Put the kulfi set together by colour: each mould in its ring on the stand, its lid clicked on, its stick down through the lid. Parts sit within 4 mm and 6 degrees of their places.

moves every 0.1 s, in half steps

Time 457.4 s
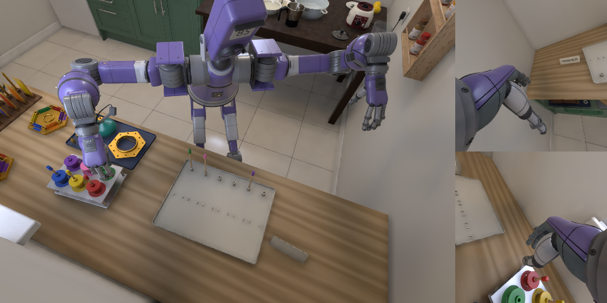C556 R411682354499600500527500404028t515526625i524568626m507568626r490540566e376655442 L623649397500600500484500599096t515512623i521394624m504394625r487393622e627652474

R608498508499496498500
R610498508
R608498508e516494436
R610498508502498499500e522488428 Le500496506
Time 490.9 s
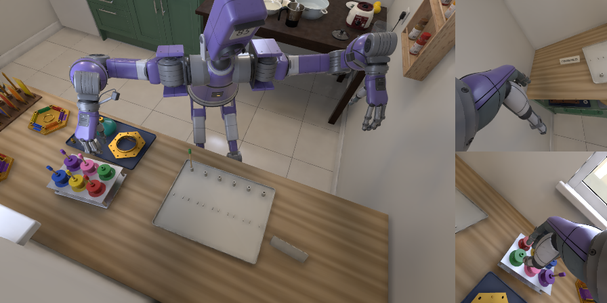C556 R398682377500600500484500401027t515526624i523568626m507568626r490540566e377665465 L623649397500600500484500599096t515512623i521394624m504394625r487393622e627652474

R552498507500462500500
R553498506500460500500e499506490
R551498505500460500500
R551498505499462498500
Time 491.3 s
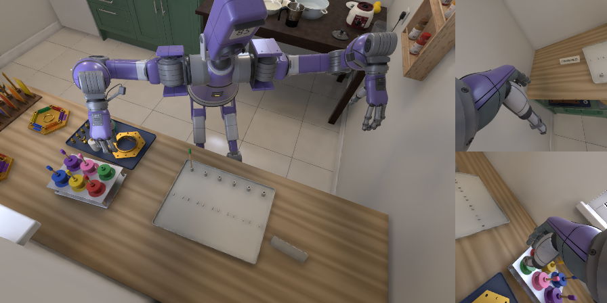C556 R410681379500600499517500401027t515526624i523568626m507568626r490540566e376665464 L623649397500600500484500599096t515512623i521394624m504394625r487393622e627652474

R552498507501462498500
R552498507502462499500
R553498504500460500500
R551498505500462500500
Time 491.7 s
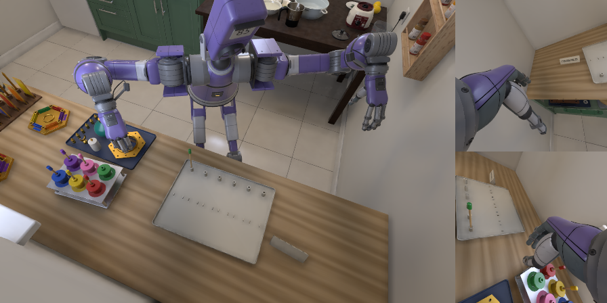C556 R420681380500600500542500409027t515526624i523568626m507568626r490540566e376664460 L623649397500600500484500599096t515512623i521394624m504394625r487393622e627652474

R552498507500462500500
R553498506499460498500e499494471
R552498507499462498500e499496467
R549498505500462500500
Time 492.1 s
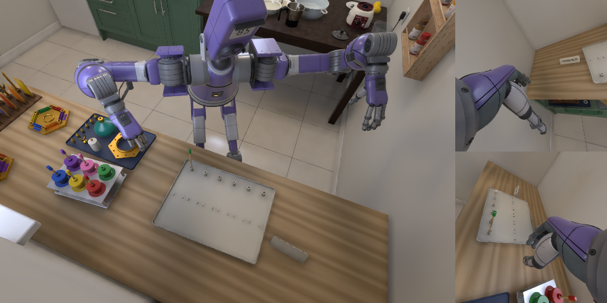C556 R431680382500600500565500424027t515526624i523568626m507568626r490540566e375662454 L623649397500600500484500599096t515512623i521394624m504394625r487393622e627652475

R552498507500460500500
R551496505500462500500
R553498504500462500500
R553498504502460499500
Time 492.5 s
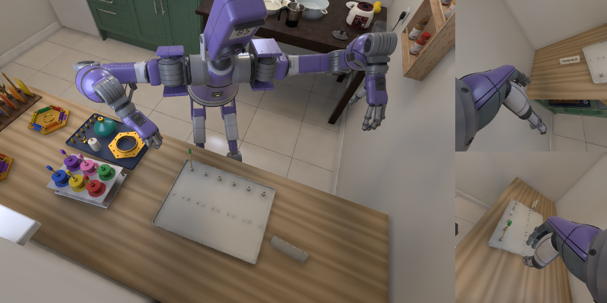C556 R444680383500600500586500450027t515526624i523568626m507568626r490540566e376659445 L623649397500600500484500599096t515512623i521394624m504394625r487393622e627652474

R552498507501460498500
R552498507499462498500
R552498507500462500500
R553498506500460500500
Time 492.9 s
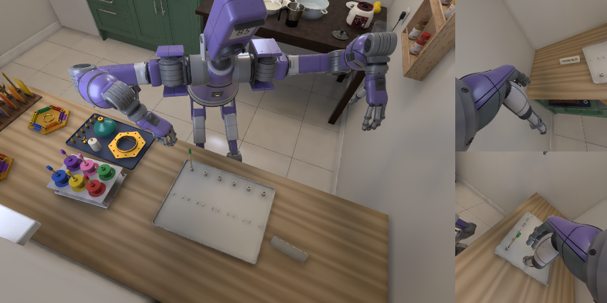C556 R454679384500600500596500473027t515526624i523568626m507568626r490540566e378655434 L623649397500600500484500599096t515512623i521394624m504394625r487393622e627652474

R553498504500460500500
R549500505500462500500
R549500505500462500500e523476446
R547504506499462498500e527476447
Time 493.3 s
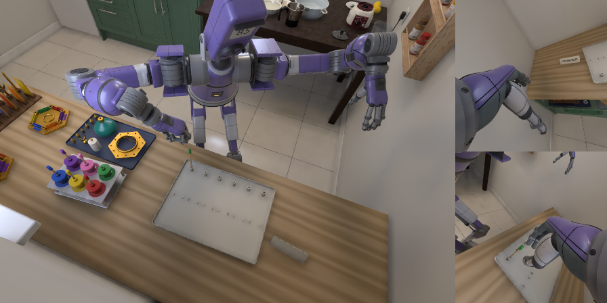C556 R466679386500600500600500506027t515526624i523568626m507568626r490540566e382650422 L623649397500600500484500599096t515512623i521394624m504394625r487393622e627652474

R547506504499462498500e529480447
R538512504500464500500e526490451
R532518504500466500500e526490458
R521522503500472500500e520498468
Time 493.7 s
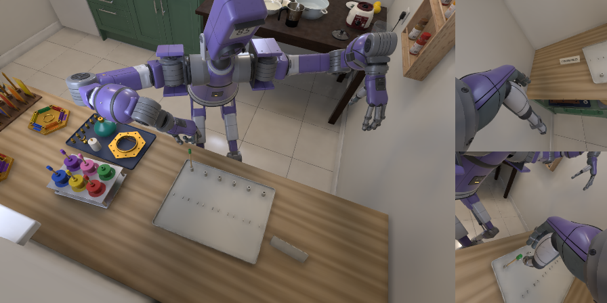C556 R474682387500600500595500532027t515526624i523568626m507568626r490540566e388647411 L623649397500600500484500599096t515512623i521394624m504394625r487393622e627652475

R509522502500480500500e510504483
R502514501
hold
hold
hold
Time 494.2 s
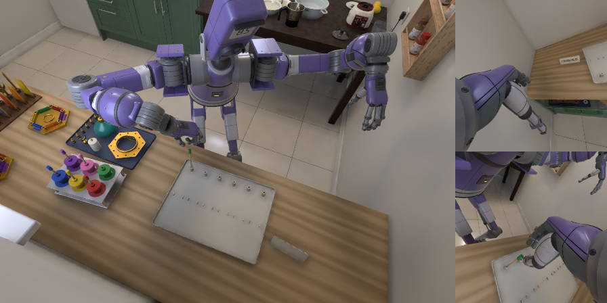C556 R475685387500600500592500538027t515526624i523568626m507568626r490540566e390647409 L623649397500600500484500599096t515512623i521394624m504394625r487393622e627652474

R498518499t500504500i500493499m500494499
R497534497
R497546497t500504501i500493500m500494500
R498548499t500504500i500495500m500496500
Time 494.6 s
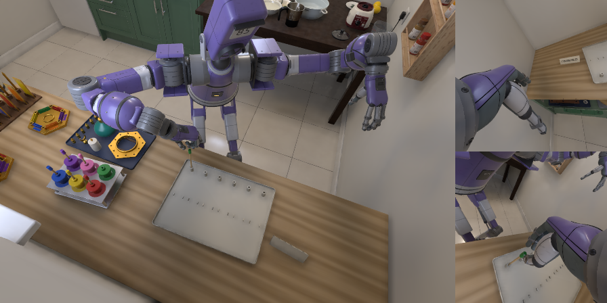C556 R474691386500600500593500538017t515530624i524562625m507562625r490540566e389649409 L623649397500600500484500599096t515512623i521394624m504394625r487393622e627652474

R498542501t500504500i500495500m500496500
R500530500t500505500i500494500m500495500
R500516500t500505500i500495500m500495500
Rt500505500i500495500m500495500
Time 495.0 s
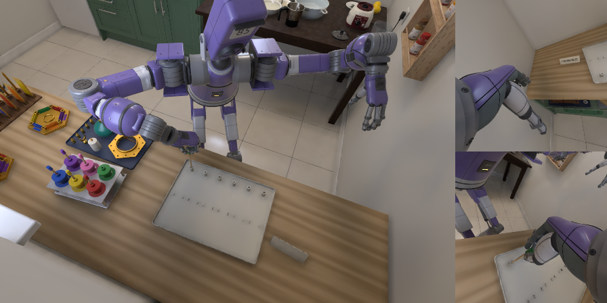C556 R474698386500600500593500538007t515534625i524556626m507557625r490540566e389652409 L623649397500600500484500599096t515512623i521394624m504394625r487393622e627652474

Ri500495500m500495500
Rt500504499i500498499m500499499r500500499
Rr500500498
Rr500500497
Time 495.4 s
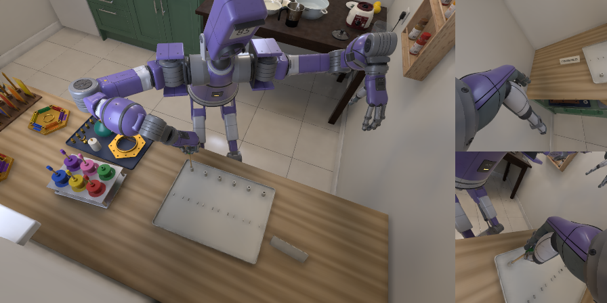C556 R474698386500600500593500538004t515535625i524553626m507556625r490540565e389652409 L623649397500600500484500599096t515512623i521394624m504394625r487393622e627652474

hold
hold
R500484500
R500468500
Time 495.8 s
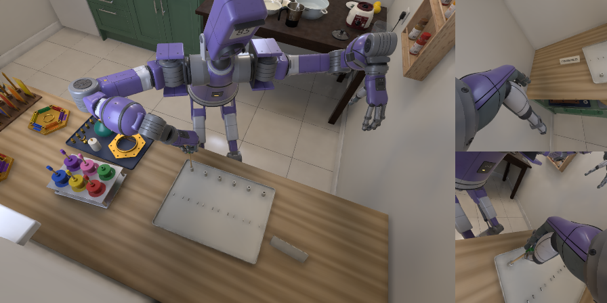C556 R474695386500600500593500538004t515536625i524554625m507557625r490540563e389652409 L623649397500600500484500599096t515512623i521394624m504394625r487393622e627652474

R500462500
R500460500
R500454500500502500500e504482499
R499444498500504500500e501478502
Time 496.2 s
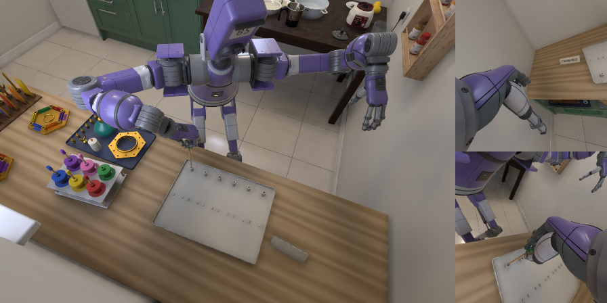C556 R474686386500600500593500537004t515536625i524554625m507557625r490540563e389649409 L623649397500600500484500599096t515512623i521394624m504394625r487393622e627652475

R491426498502508499500e502472506
R481414497502514499500
R459420494500524500500
R436434492500532500500
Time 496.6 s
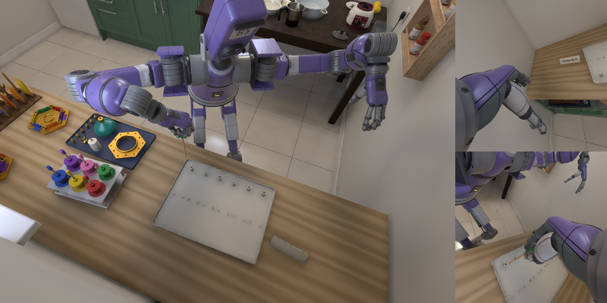C556 R468669385500600500597500524004t515536625i524554625m507557625r490540563e388644413 L623649397500600500484500599096t515512623i521394624m504394625r487393622e627652474

R418458489500536500500
R411480487501536502500
R407494486501536502500
R405498486501536502500
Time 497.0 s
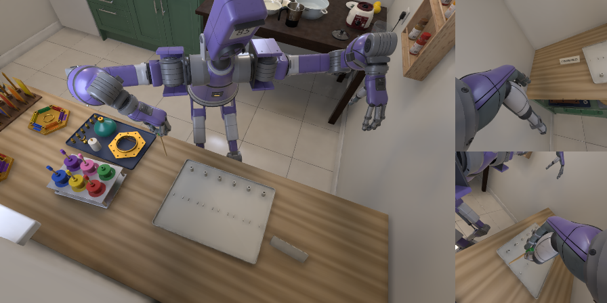C556 R449665382500600500600500497004t515536625i524554625m507557625r490540563e381649426 L623649397500600500484500599096t515512623i521394624m504394625r487393622e627652474

R403502487500536500500
R407502486500536500500
R405502486501536502500
R408502488501536502500
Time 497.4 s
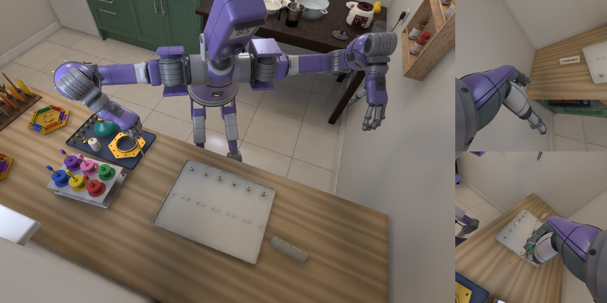C556 R431665380501600500597499474004t515536625i524554625m507557625r490540563e377655438 L623649397500600500484500599096t515512623i521394624m504394625r487393622e627652474

R408502488501536502500
R407500486501536502500
R405500486501536502500
R407502486498536501500
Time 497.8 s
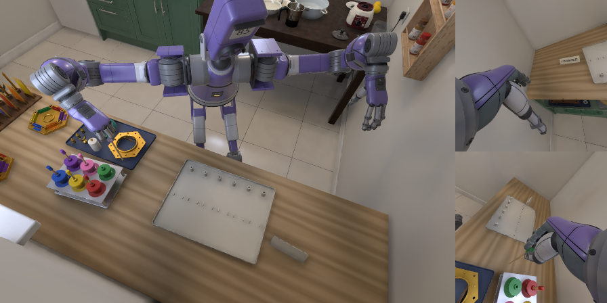C556 R408665376501600501584500446004t515536625i524554625m507557625r490540563e376658445 L623649397500600500484500599096t515512623i521394624m504394625r487393622e627652474

R414502488498534501500
R418500489501532502500
R435500490501526502500
R455500494501518502500
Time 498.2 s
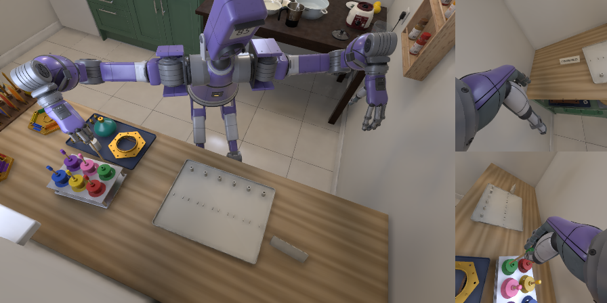C556 R392666374500600500571500429004t515536625i524554625m507557625r490540563e375658449 L623649397500600500484500599096t515512623i521394624m504394625r487393622e627652474

R476500496
hold
Rt501503499m499497499r500501499
R502500499498500501500
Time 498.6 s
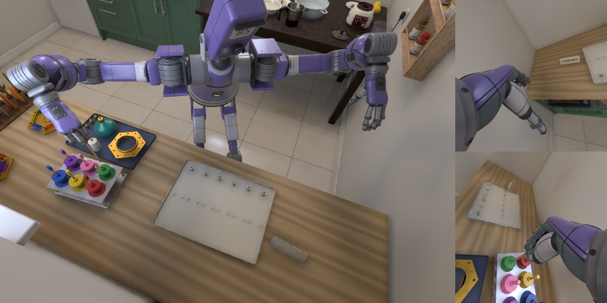C556 R390665374500600500569500428004t516536625i524554625m506556625r490541563e375658449 L623649397500600500484500599096t515512623i521394624m504394625r487393622e627652474

hold
hold
R506502490
R509504481
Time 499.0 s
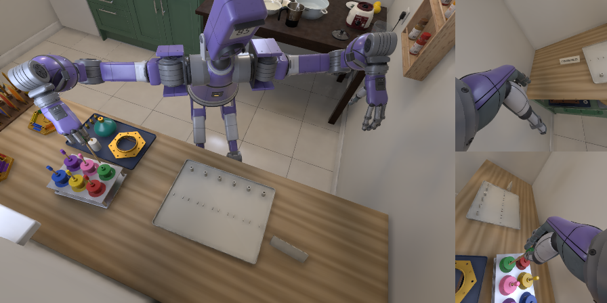C556 R391666373500600500569500428004t516536624i524554625m506556625r490541562e375658449 L623649397500600500484500599096t515512623i521394624m504394625r487393622e627652474

R511504478502502499500
R507504481
R505506488500500500500
R501508498
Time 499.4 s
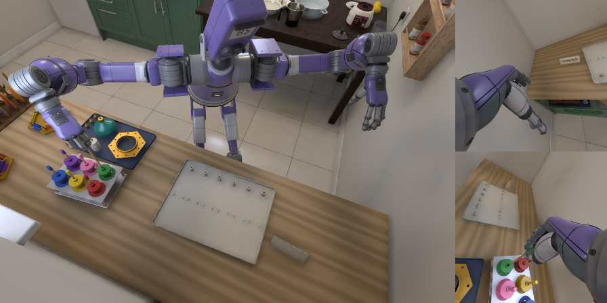C556 R392667369500600500569500427004t516536624i524554625m506556625r490541562e376657446 L623649397500600500484500599096t515512623i521394624m504394625r487393622e627652474

R501510502
R500510500
R500510500
R500508500t499503499m500499499
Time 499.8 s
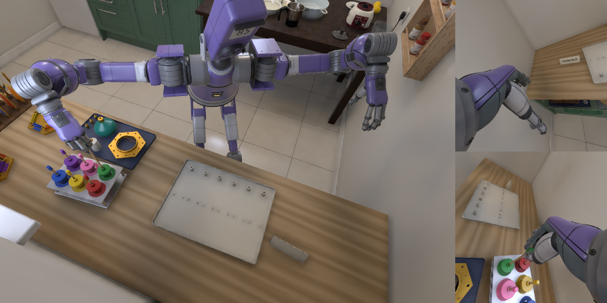C556 R392669369500600500569500427004t516536624i524554625m506556625r490541562e375658447 L623649397500600500484500599096t515512623i521394624m504394625r487393622e627652474

hold
R500502500
hold
hold
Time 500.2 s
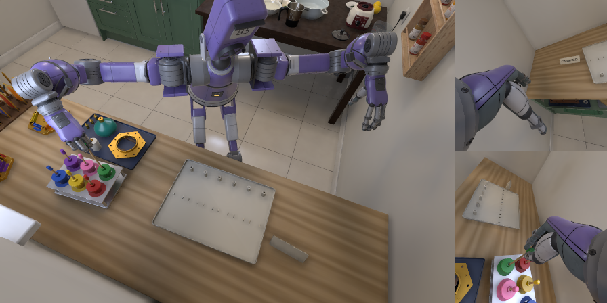C556 R392669369500600500569500427004t515536624i524554625m506557625r490541562e375658448 L623649397500600500484500599096t515512623i521394624m504394625r487393622e627652474

R500520500
R500542500
R498556501
R498558501
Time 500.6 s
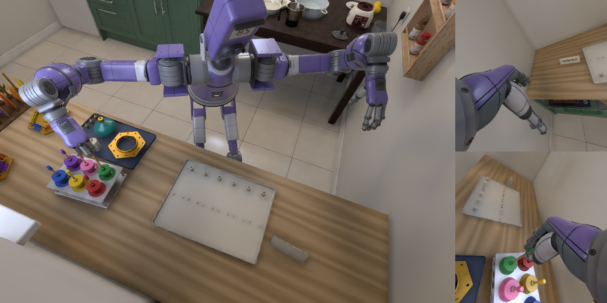C556 R392679369500600500569500427004t515536624i524554625m506557625r490541562e375659451 L623649397500600500484500599096t515512623i521394624m504394625r487393622e627652474

R498560501e499514521 Le501500502
R500558500
R500550500
R501542502
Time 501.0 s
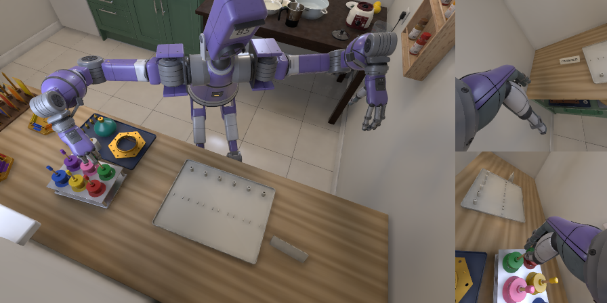C556 R392690370500600500569500427004t515536624i524554625m506557625r490541562e375661455 L623649397500600500484500599096t515512623i521394624m504394625r487393622e627652475

R499530502
R498522501
hold
hold
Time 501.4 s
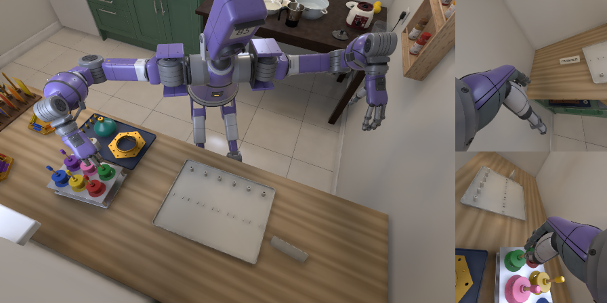C556 R392694370500600500569500427004t515536624i524554625m506557625r490541562e375661456 L623649397500600500484500599096t515512623i521394624m504394625r487393622e627652475

R500500500
hold
Rt500502500
Rt500501500i500499500m500499500
Rt500499500i500501500m500501500
Rt500499500i500502500m500502500
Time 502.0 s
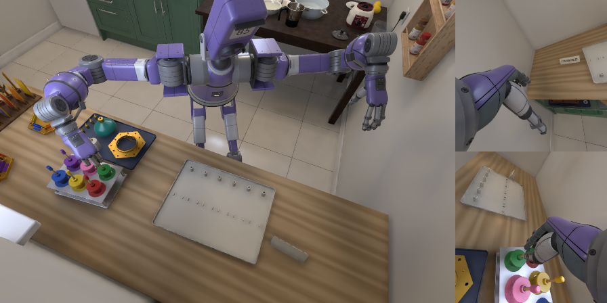C556 R392694370500600500569500427005t515535625i524554625m506557625r490541562e375661456 L623649397500600500484500599096t515512623i521394624m504394625r487393622e627652475

Rt500498500i500503500m500502500
Rt500497500i500503500m500503500
Rt500494500i500507500m500506500r500500501
Rt500489500i500513500m500511500r500499502
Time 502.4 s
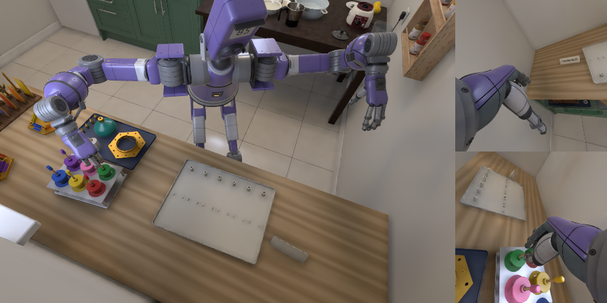C556 R392694370500600500569500427015t515531625i524560625m506562625r490541563e375661456 L623649397500600500484500599096t515512623i521394624m504394625r487393622e627652475

Rt500485500i500517500m500515500r500499503
Rt500485500i500517500m500516500
Rr500500502
Rm500505500
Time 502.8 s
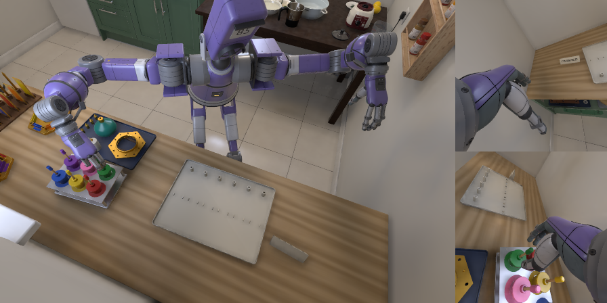C556 R392694370500600500569500427048t515516625i524578625m506579625r490540565e375661456 L623649397500600500484500599096t515512623i521394624m504394625r487393622e627652475

hold
hold
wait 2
R500496500
R500474500
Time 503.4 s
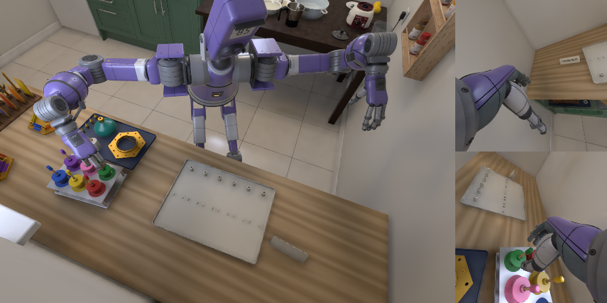C556 R392693370500600500569500427049t515515625i524579625m506579625r490540566e375661456 L623649397500600500484500599096t515512623i521394624m504394625r487393622e627652475

R498450499
R482430495
R460422490
R436428484
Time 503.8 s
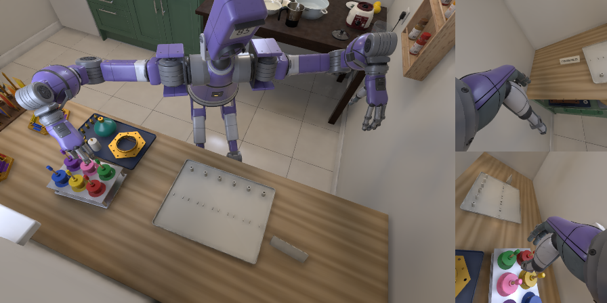C556 R386678368500600500569500427049t515515625i524579625m506579625r490540566e375659451 L623649397500600500484500599096t515512623i521394624m504394625r487393622e627652475

R418438479
R415446477
R420450478
R438462484
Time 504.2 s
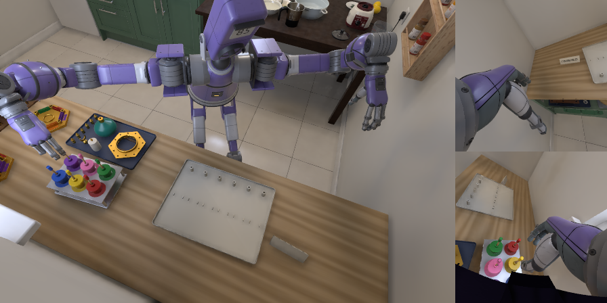C556 R369667364501600500569499427049t515515625i524579625m506579625r490540566e377654438 L623649397500600500484500599096t515512623i521394624m504394625r487393622e627652475

R456474489
R478488494
R491496498
hold
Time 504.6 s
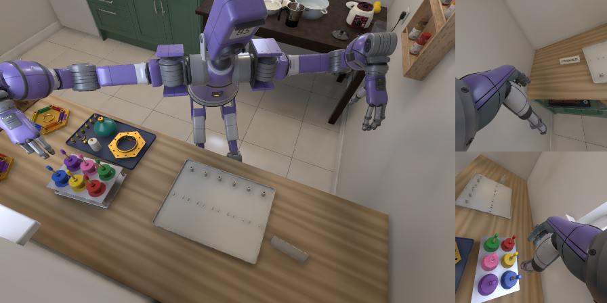C556 R365664363500600500569500428049t515515625i524579625m506579625r490540566e379651431 L623649397500600500484500599096t515512623i521394624m504394625r487393622e627652475

hold
R525498500
R554498500
R579496501
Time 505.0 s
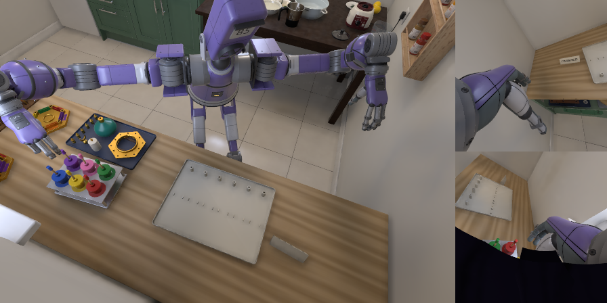C556 R370664363500600500569500427049t515515625i524579625m506579625r490540566e378652434 L623649397500600500484500599096t515512623i521394624m504394625r487393622e627652474

R596496503
R606494502
R612494501
R612494501
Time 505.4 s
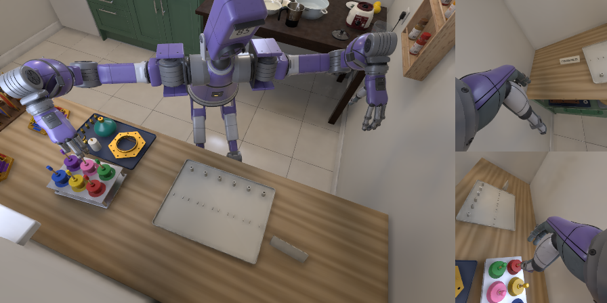C556 R392663363499600500569501427049t515515625i524579625m506579625r490540566e376654439 L623649397500600500484500599096t515512623i521394624m504394625r487393622e627652474

R610494501
R611494503
R609494504
R602494502
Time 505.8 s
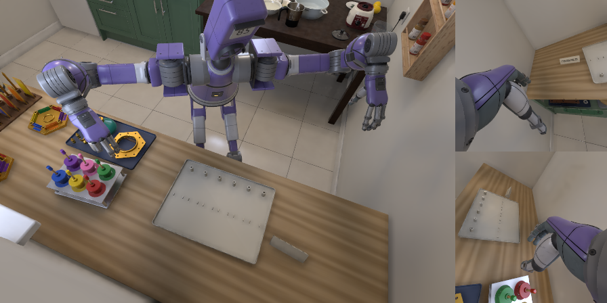C556 R418661364499600500569501427049t515515625i524579625m506579625r490540566e377653437 L623649397500600500484500599096t515512623i521394624m504394625r487393622e627652474

R593494500
R575496501
R554498502
R529498500
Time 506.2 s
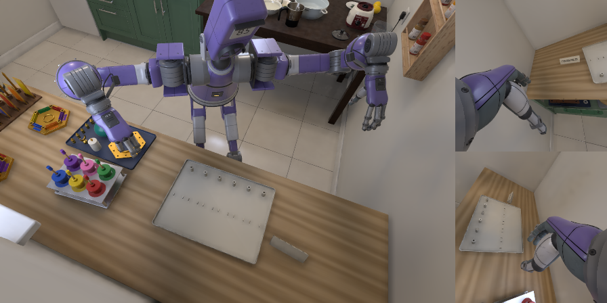C556 R433660364500600500569501427049t515515625i524579625m506579625r490540566e379652431 L623649397500600500484500599096t515512623i521394624m504394625r487393622e627652474

hold
R500500500
hold
hold
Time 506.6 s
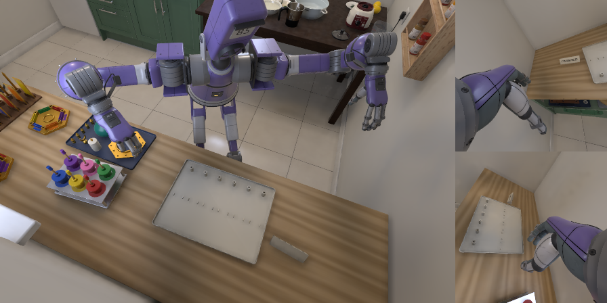C556 R433660364500600500569500427049t515515625i524579625m506579625r490540566e379652430 L623649397500600500484500599096t515512623i521394624m504394625r487393622e627652475

hold
hold
hold
hold
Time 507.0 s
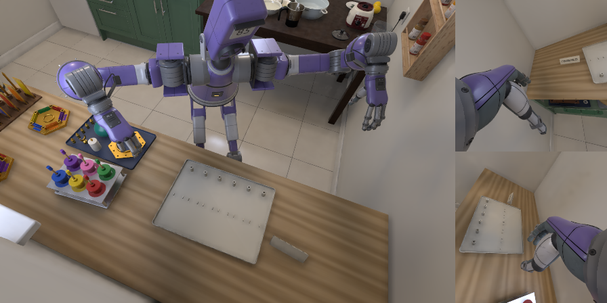C556 R433660364500600500569500427049t515515625i524579625m506579625r490540566e379652430 L623649397500600500484500599096t515512623i521394624m504394625r487393622e627652475

done
